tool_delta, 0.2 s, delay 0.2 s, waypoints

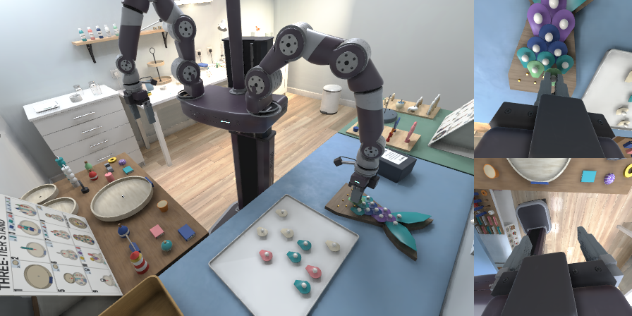R -434 390 885, 0 100 0, -83 0 56, 94. L 391 626 581, 0 100 0, -73 0 -69, 12. Base. Camera 1489, -4 58 81, 100 8 0

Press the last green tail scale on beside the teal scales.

R500500500 L500500520500500502488 B500500499
